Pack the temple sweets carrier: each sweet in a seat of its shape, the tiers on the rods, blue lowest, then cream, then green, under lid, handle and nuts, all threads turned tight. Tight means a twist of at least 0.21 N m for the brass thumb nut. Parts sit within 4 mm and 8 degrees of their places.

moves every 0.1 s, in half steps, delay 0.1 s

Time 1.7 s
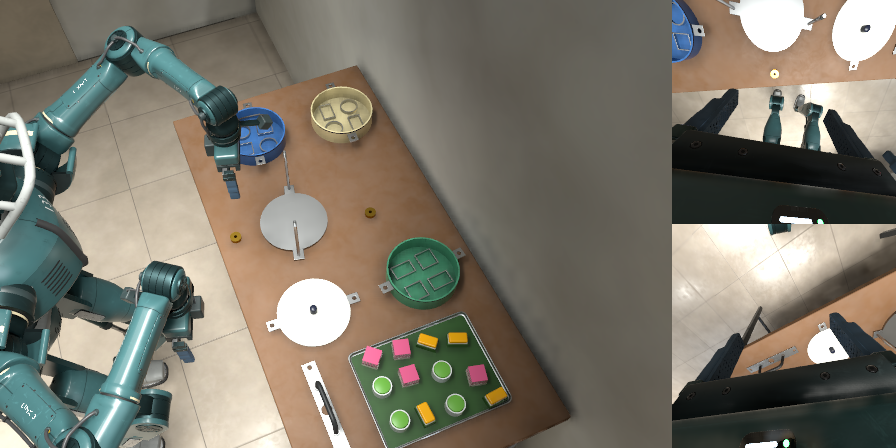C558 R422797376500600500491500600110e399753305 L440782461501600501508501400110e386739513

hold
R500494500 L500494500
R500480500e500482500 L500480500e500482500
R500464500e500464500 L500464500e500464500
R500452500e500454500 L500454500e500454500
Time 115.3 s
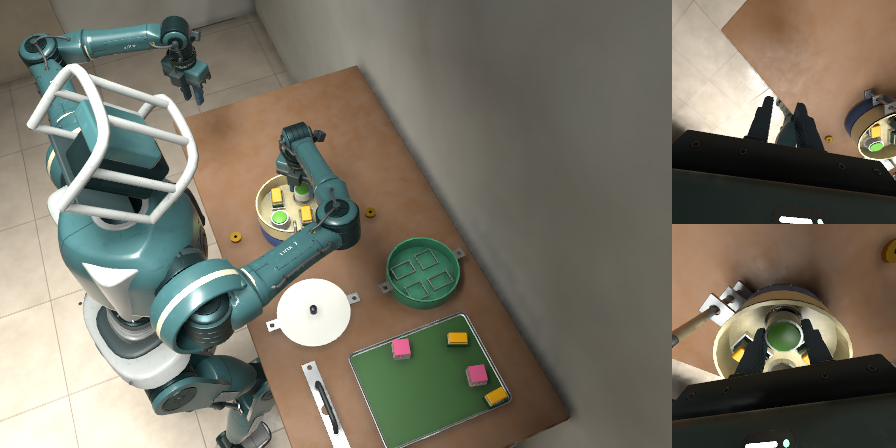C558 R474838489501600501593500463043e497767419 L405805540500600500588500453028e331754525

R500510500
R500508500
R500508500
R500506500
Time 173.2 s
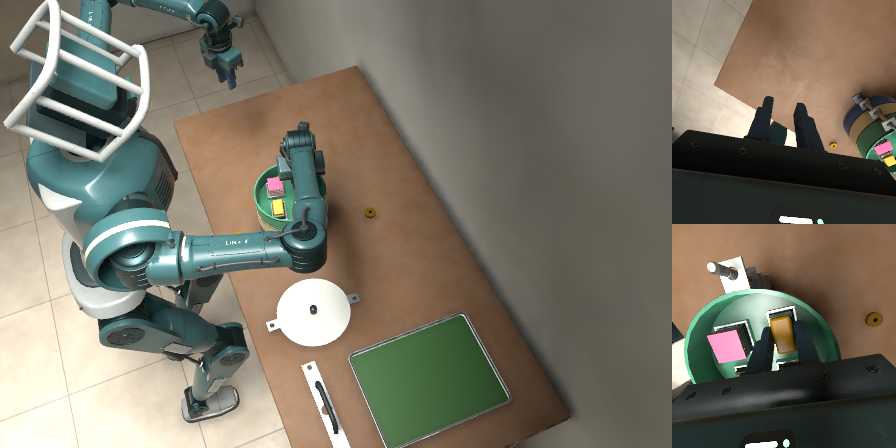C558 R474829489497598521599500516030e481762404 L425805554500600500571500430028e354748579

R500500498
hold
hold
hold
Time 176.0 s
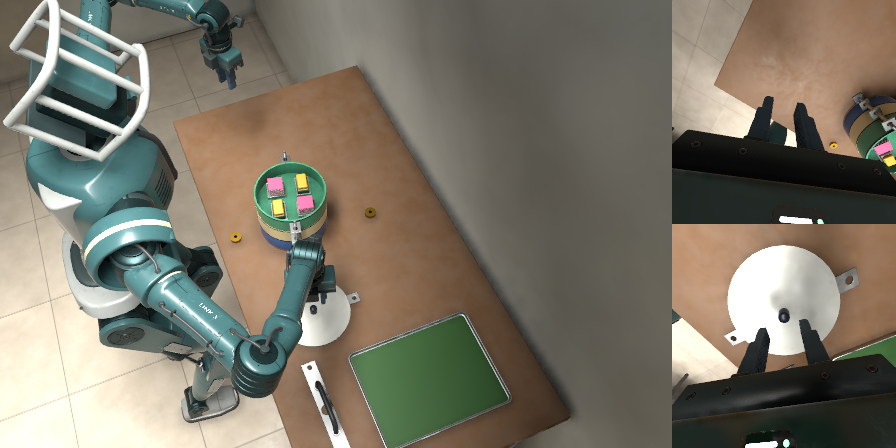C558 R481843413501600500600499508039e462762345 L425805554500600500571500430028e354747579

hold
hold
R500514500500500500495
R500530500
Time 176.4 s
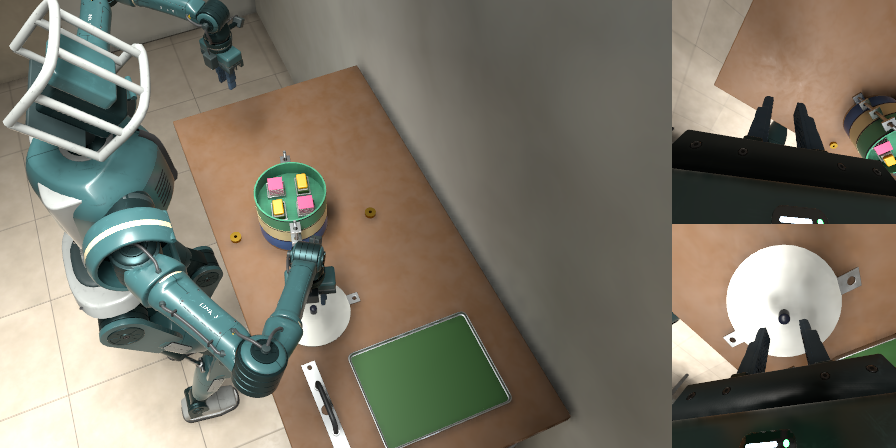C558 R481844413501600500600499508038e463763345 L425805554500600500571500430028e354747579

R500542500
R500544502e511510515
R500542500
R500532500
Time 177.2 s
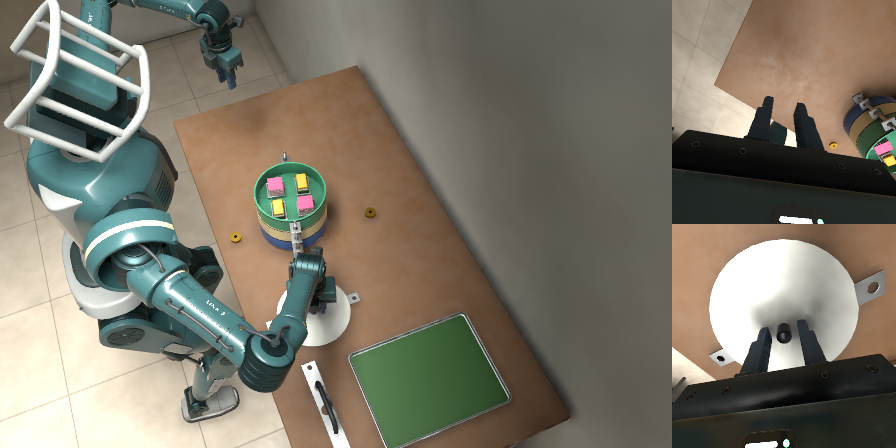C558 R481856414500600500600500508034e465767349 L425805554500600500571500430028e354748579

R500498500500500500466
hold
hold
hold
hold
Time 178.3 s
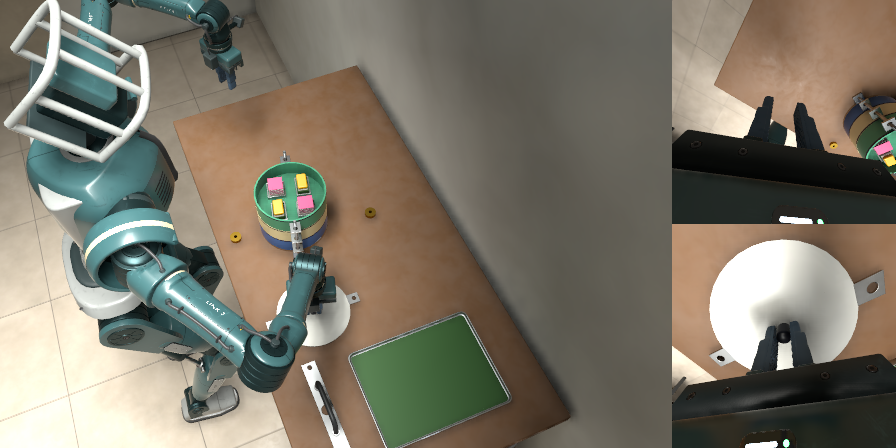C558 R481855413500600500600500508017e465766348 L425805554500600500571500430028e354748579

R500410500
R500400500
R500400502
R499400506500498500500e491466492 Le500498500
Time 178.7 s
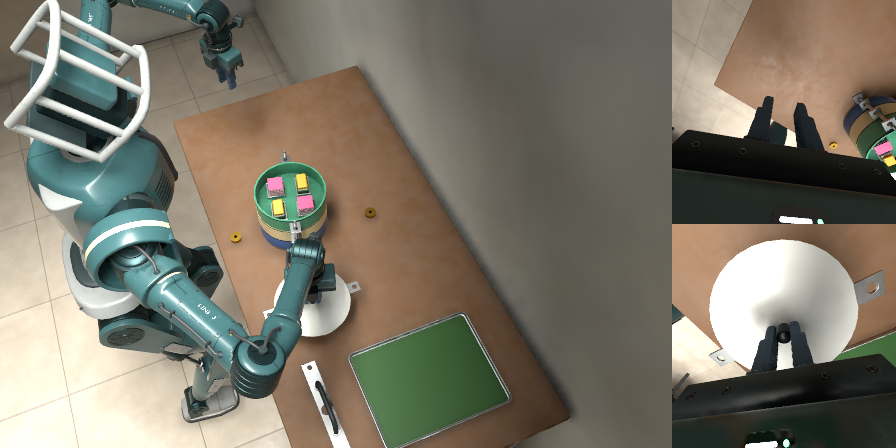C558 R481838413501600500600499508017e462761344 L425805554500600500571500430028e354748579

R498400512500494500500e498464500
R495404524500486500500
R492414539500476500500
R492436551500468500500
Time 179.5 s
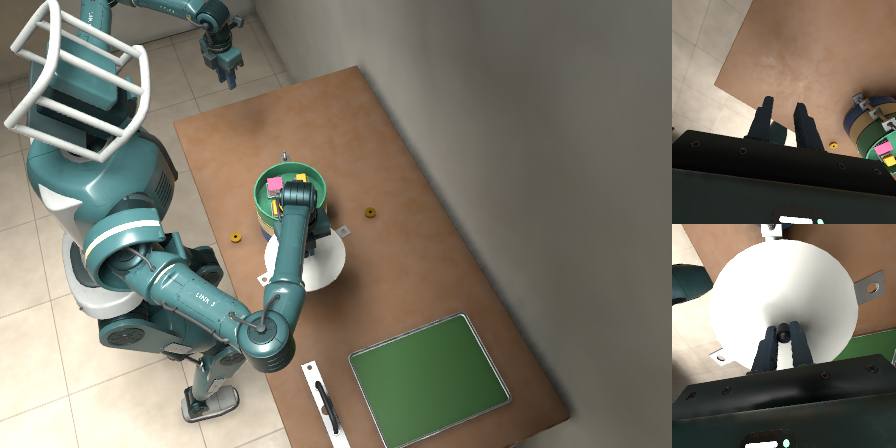C558 R478807427501600500593499537017e468750353 L425805554500600500571500430028e354748579

R487498563500462500500e531488559
R487496563500462500500e528488563
R487496563502462500500e524494562
R487498565502462500500e522496562
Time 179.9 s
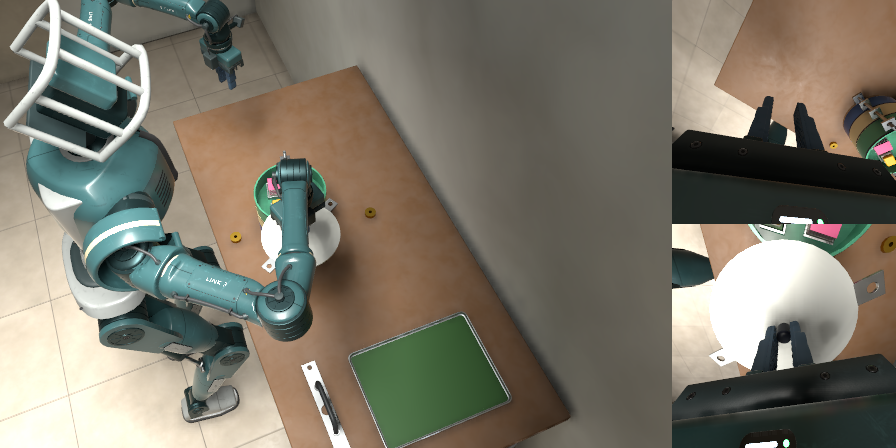C558 R475807441500600500579500561017e475748366 L425805554500600500571500430028e354747579

R487498563500462500500
R487498563500462498500
R485498562500462500500
R485496562502462500500
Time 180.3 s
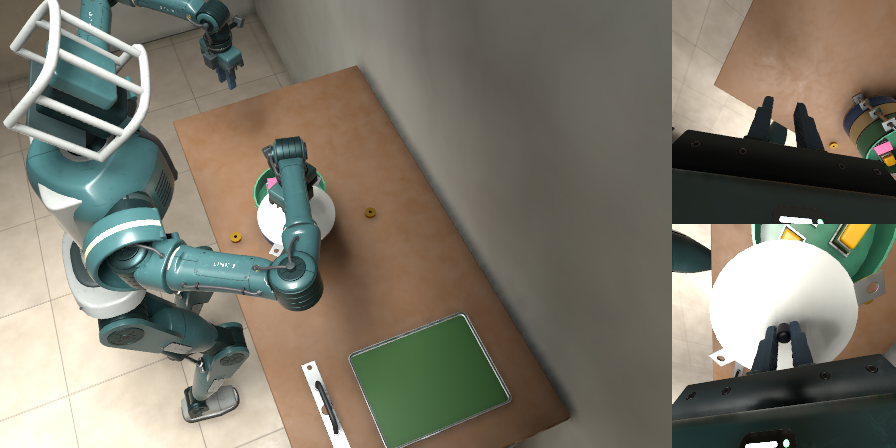C558 R472807454501600500559500581017e479747379 L425805554500600500571500430028e354747579

R487496565502462500500
R487498563500464500500
R488502561500464500500
R489508557500466500500
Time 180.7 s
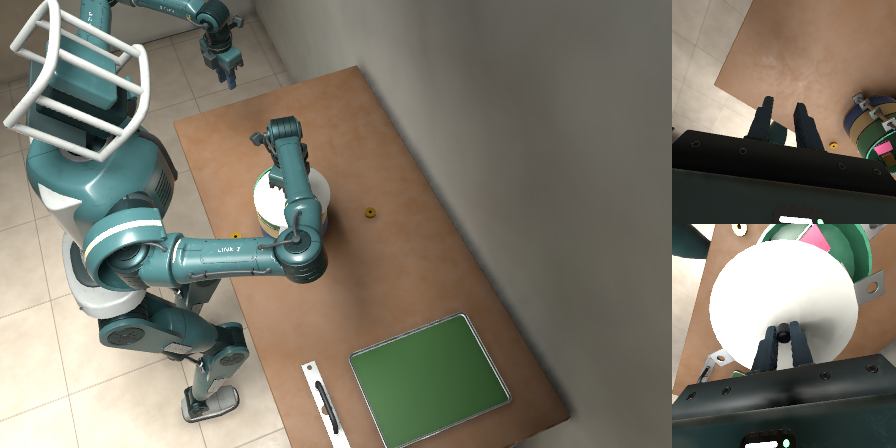C558 R470806467500600500535500594017e481748393 L425805554500600500571500430028e354747579

R489516553502468498500
R492524539502476498500
R495528524500486500500
R498518510
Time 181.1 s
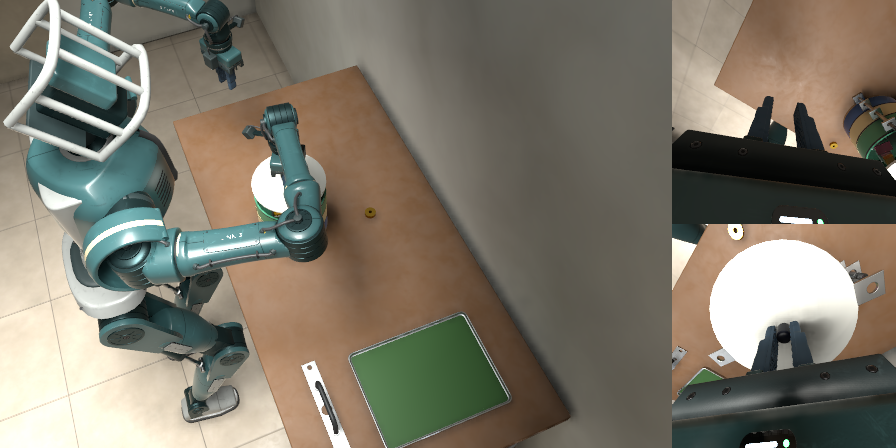C558 R467810478501600501513499599017e481750404 L425805554500600500571500430028e354747579

hold
hold
hold
R500502500
R500506500
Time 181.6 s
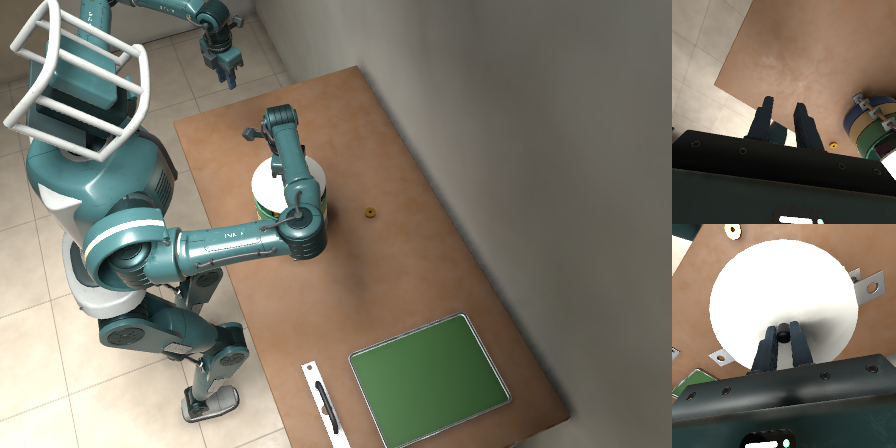C558 R467812479500600500511500599017e481751405 L425805554500600500571500430028e354747579

R500510500502498500500
R500510500
R500510498
R500510498
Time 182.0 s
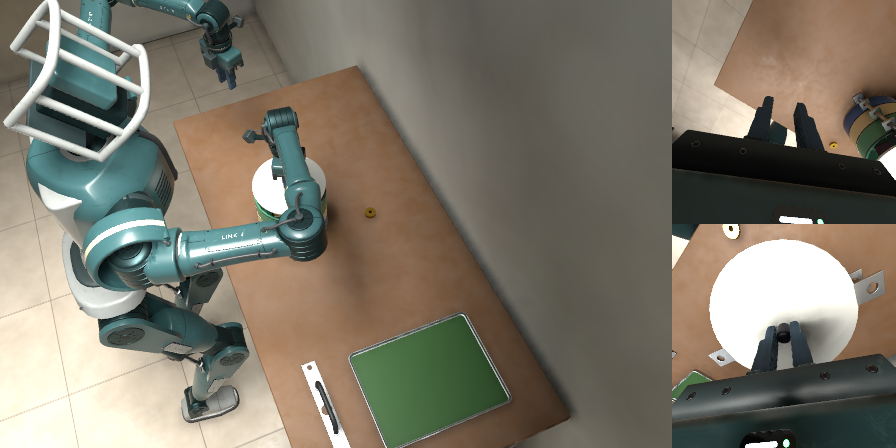C558 R467814479500600501510499600017e481753405 L425805554500600500571500430028e354747579

R500510500
R500510500
R500510500e499498504
R500510500
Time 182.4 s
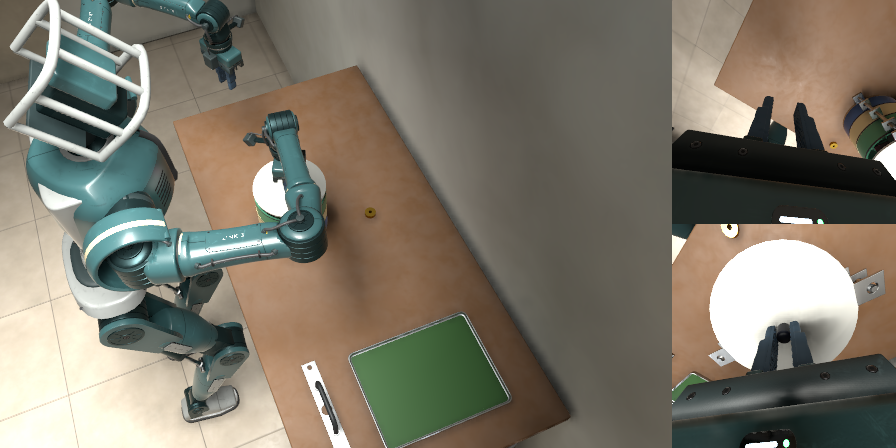C558 R467816479500600501510499600017e481754405 L425805554500600500571500430028e354747579

R500508500
R500510500
R500510500
R498510500
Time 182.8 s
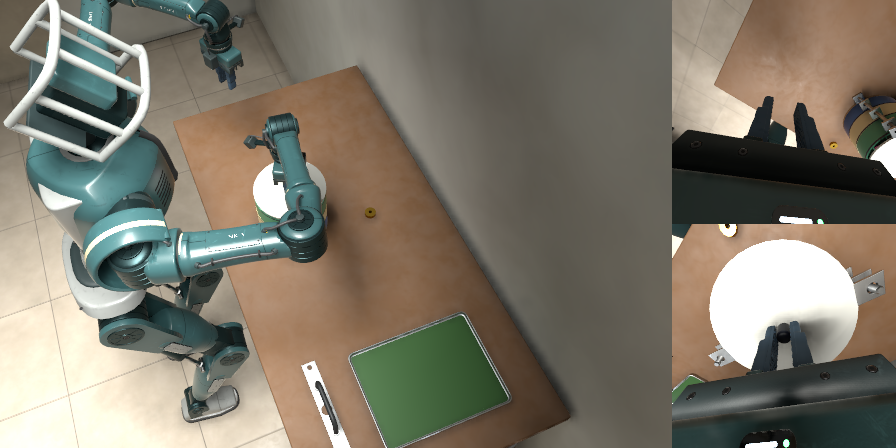C558 R467819479500600501510499600017e481754405 L425805554500600500571500430028e354748579

R498506500
R500504500
hold
hold
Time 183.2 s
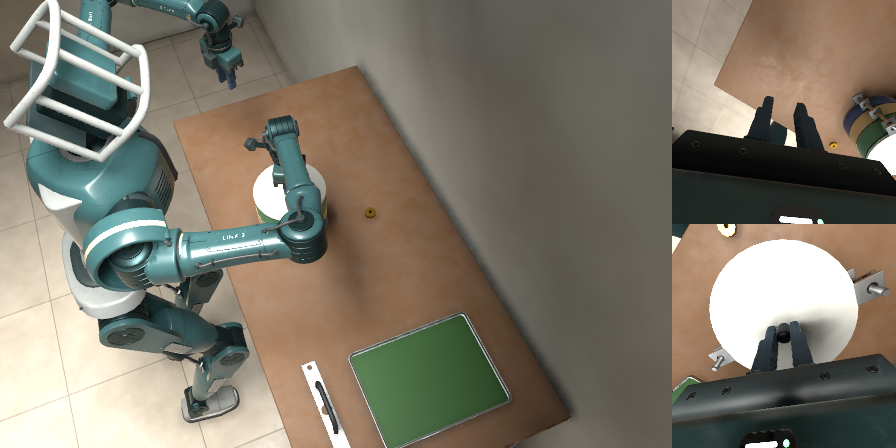C558 R467820479500600501510499599017e481755405 L425805554500600500571500430028e354747579

hold
R500500500500500500517
hold
hold
hold
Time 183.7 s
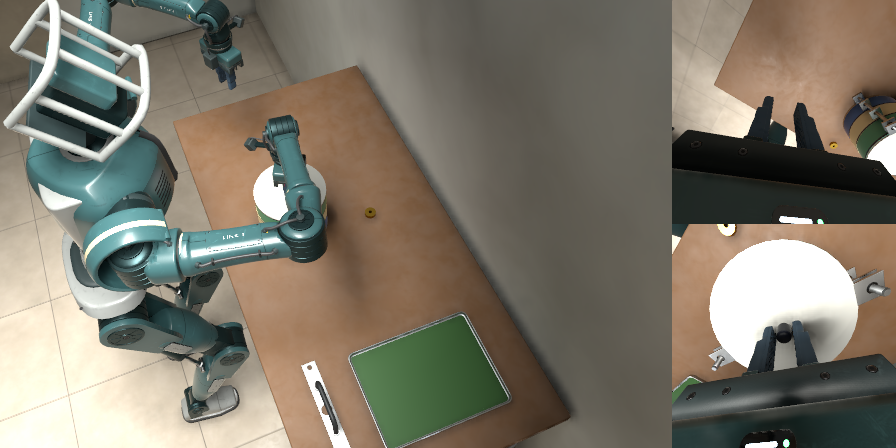C558 R467820479500600500510500599027e481755406 L425805554500600500571500430028e354747579

hold
hold
R500480498
R502458488500504500500
R506444462500510500500
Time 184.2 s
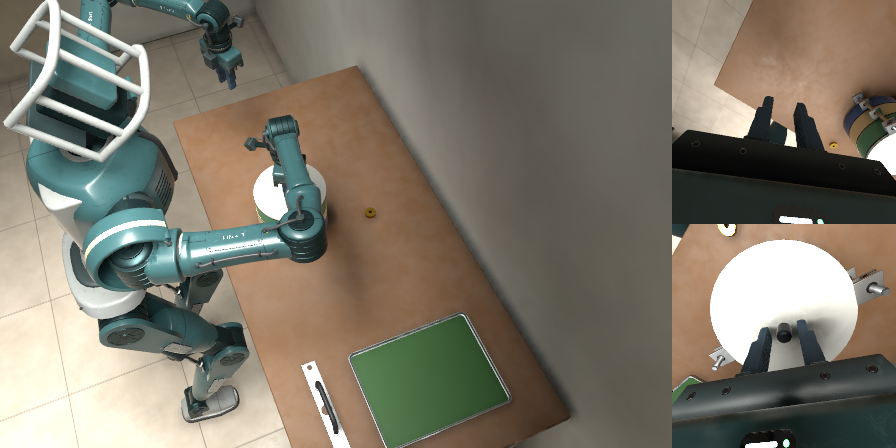C558 R467819479500600501510499599034e481754405 L425805554500600500571500430028e354748579

R512446433500516500500
R514466409500522502500
R519488396500526502500
R518508389500528502500
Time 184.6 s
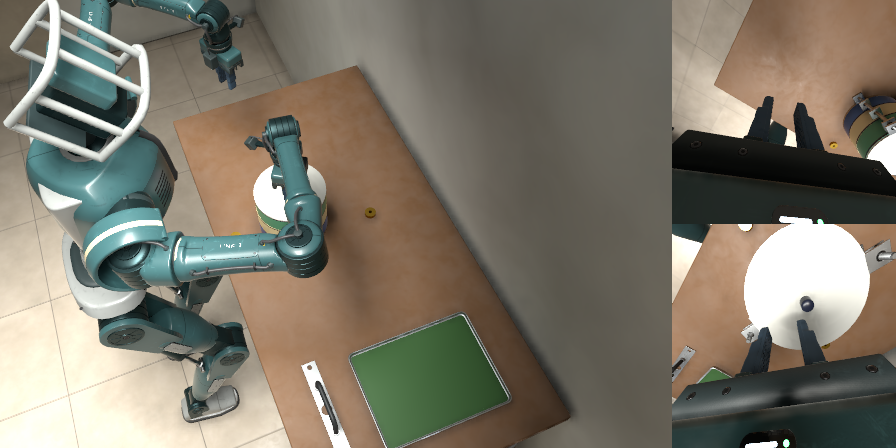C558 R469809467500600501521499598034e481749392 L425805554500600500571500430028e354748579

R518518389498528500500e476508387
R518522389498528500500e467508391
R518522389498528500500e457512389
R519522387500528500500e446512393
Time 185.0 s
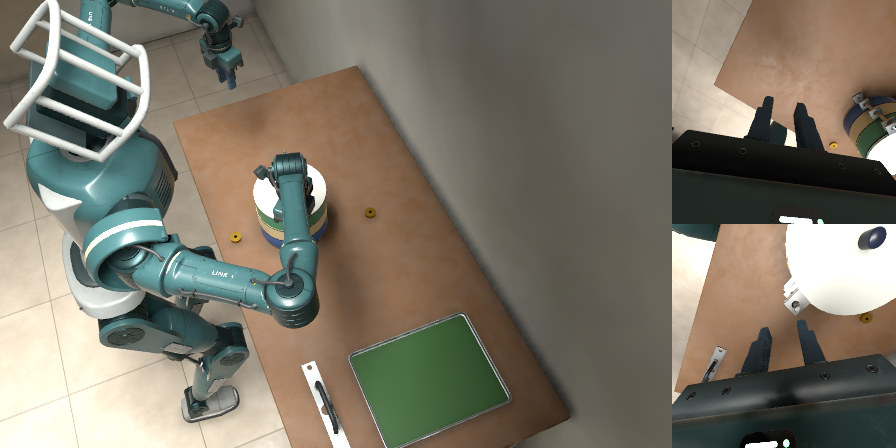C558 R473812444500600501540499592034e476751368 L425805554500600500571500430028e354747579

R519522387500526500500
R518520389498526500500
R518522389498528502500
R518522389498528500500
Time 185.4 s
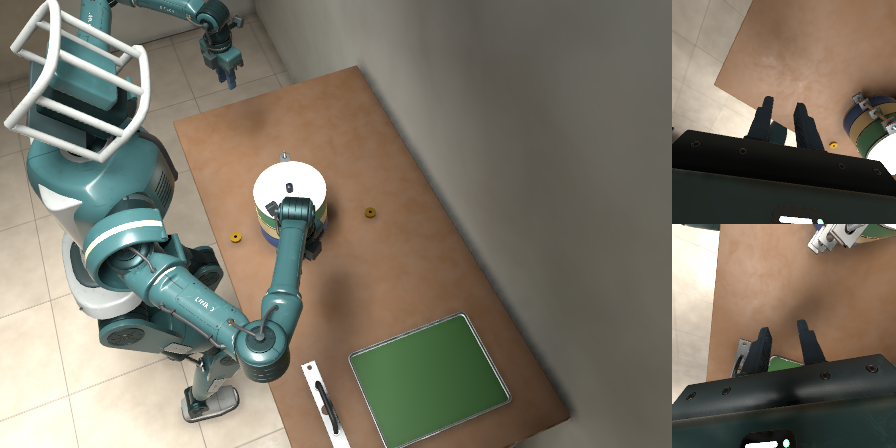C558 R477816420501600501557499582034e463754346 L425805554500600500571500430028e354748579

R521522388498528500500
R518520389500526500500
R520520390500528500500
R518522389498528500500
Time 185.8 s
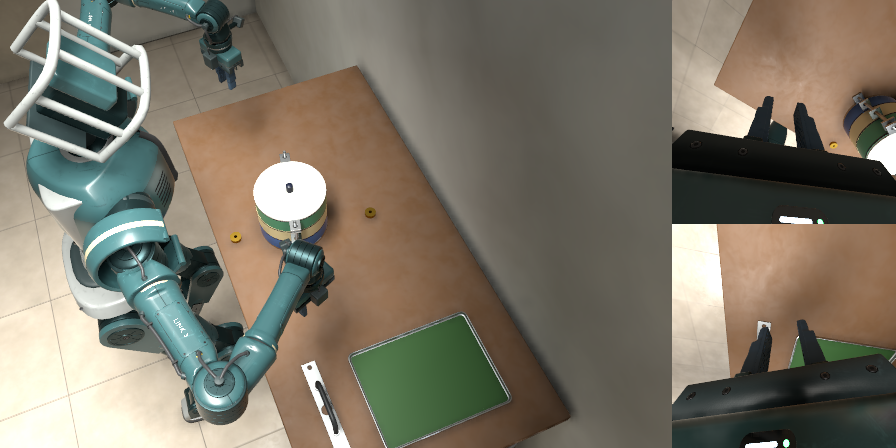C558 R482821397500600501572499569034e446758331 L425805554500600500571500430028e354748579

R518522389498528500500
R518522389498526500500
R519522394500526500500
R518528400500524500500
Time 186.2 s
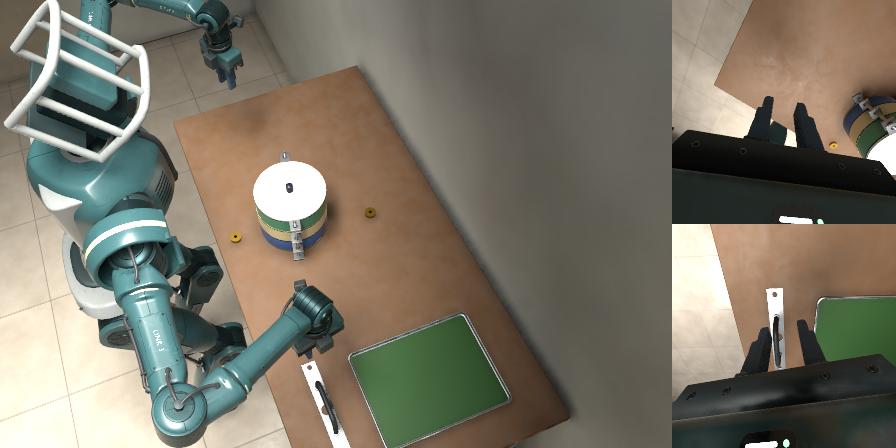C558 R486825374500600501585499553034e431760323 L425805554500600500571500430028e354748579

R516534411498522500500e469506492
R511536435498516500500
R508532463500510500500
R501520484
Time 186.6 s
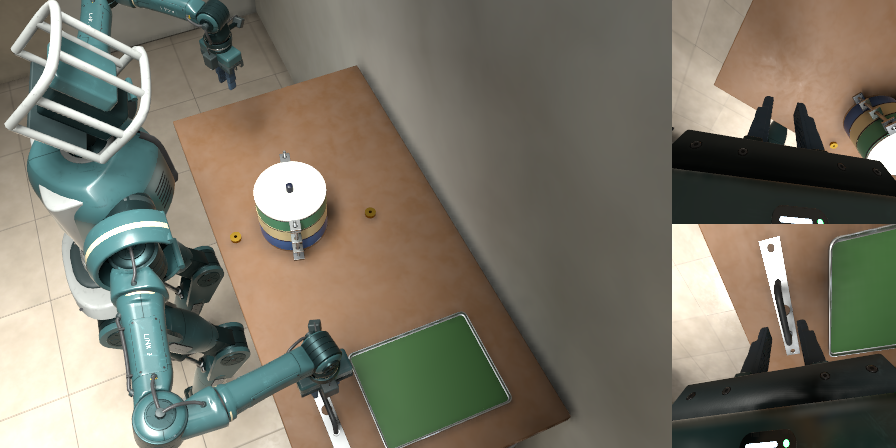C558 R489832356500600501592499539034e424760321 L425805553500600500571500430028e354748579

R501506496
hold
hold
hold
hold
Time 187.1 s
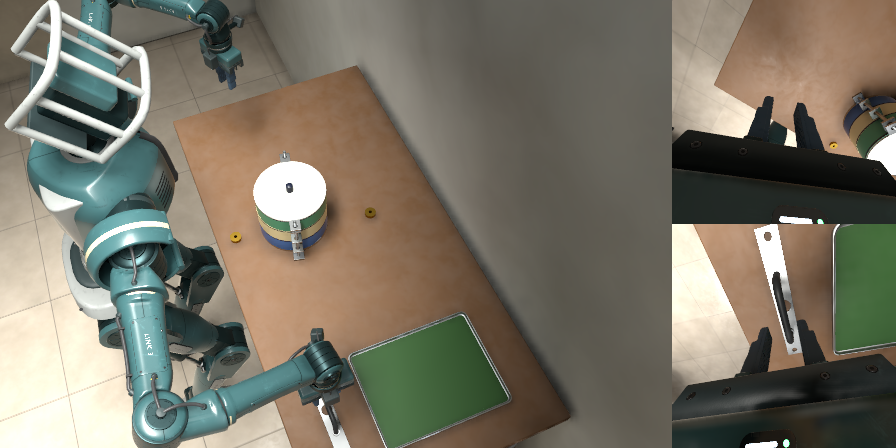C558 R489835354500600501593499538034e424760321 L425805554500600500571500430028e354748579

R500518500
R500536502
R500550500
R502550500
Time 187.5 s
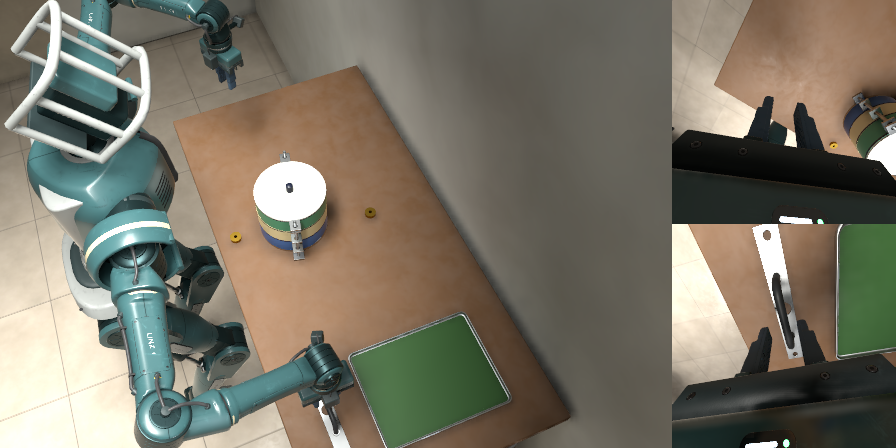C558 R489839354500600501593499538034e425760321 L425805554500600500571500430028e354748579

R500546500
R500534500
R500520500
hold
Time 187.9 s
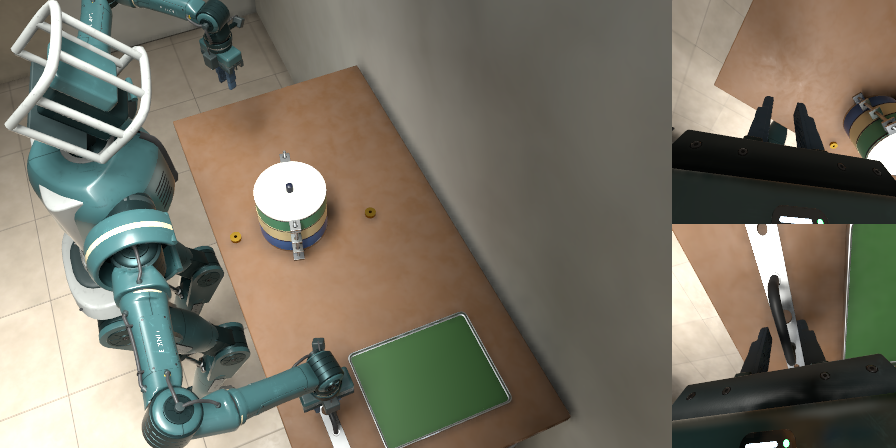C558 R490848354500600501593499538034e429760322 L425805554500600500571500430028e354748579

hold
hold
R500500500498500500466
hold
R500500500500500500500
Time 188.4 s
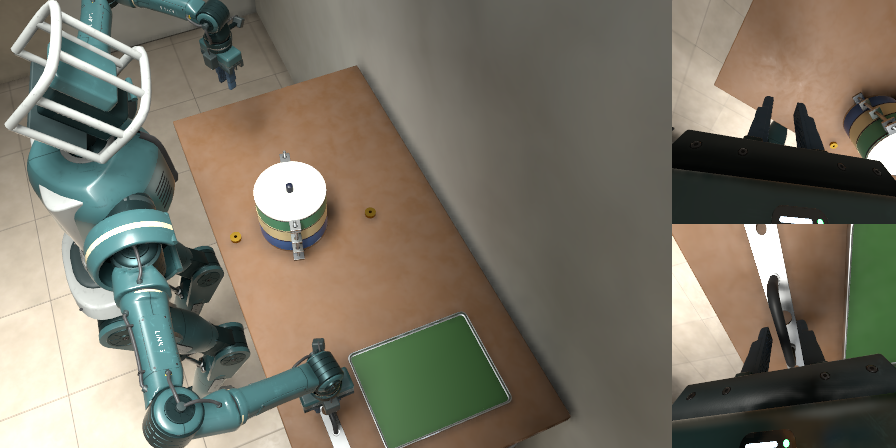C558 R490848354500600500593499538029e429760322 L425805554500600500571500430028e354748579

hold
hold
hold
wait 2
R500478500
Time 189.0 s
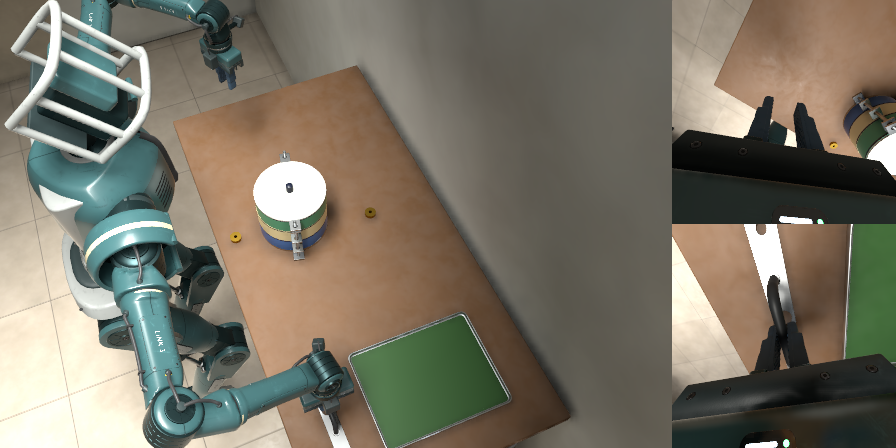C558 R490848354501600500593499538011e429760322 L425805554500600500571500430028e354748579

R500454500
R500424502
R500404502
R499394504e473506492 Le500500502
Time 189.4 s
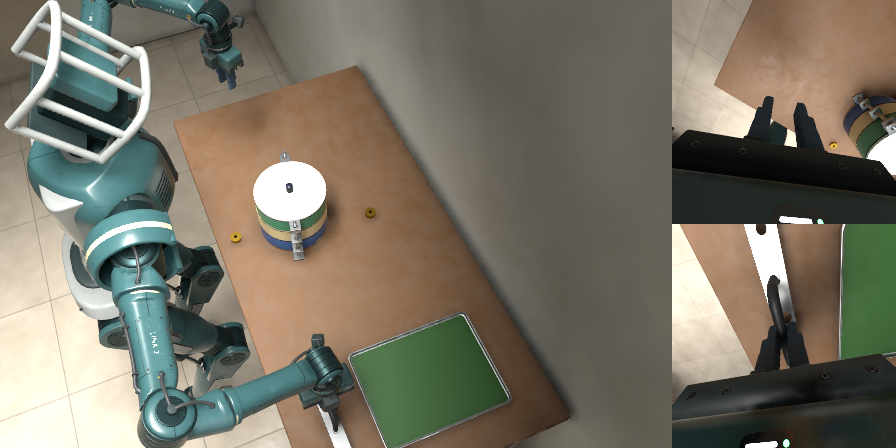C558 R490840354501600500593499538011e426760321 L425805554500600500571500430028e354748579

R498394510
R497398526500502500500
R491408543
R490420567500504500500
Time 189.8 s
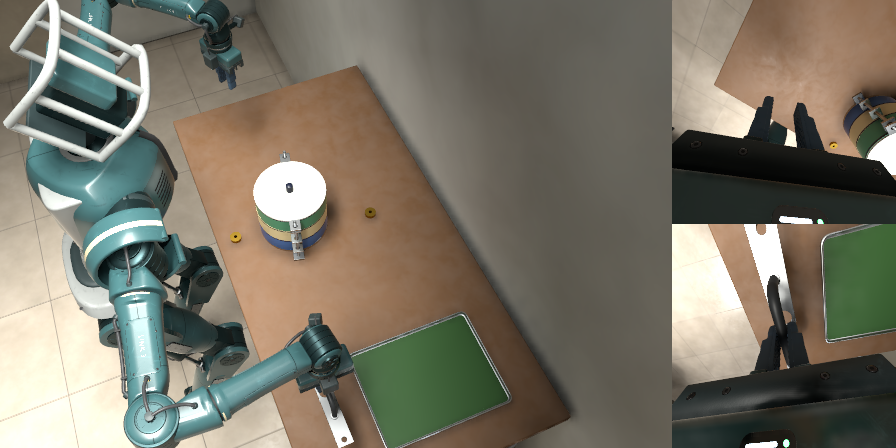C558 R489818356501600500593499537011e422760320 L425805554500600500571500430028e354748579

R486438589500504500500
R483460605500504500500
R482478611500506500500
R481488614502506500500
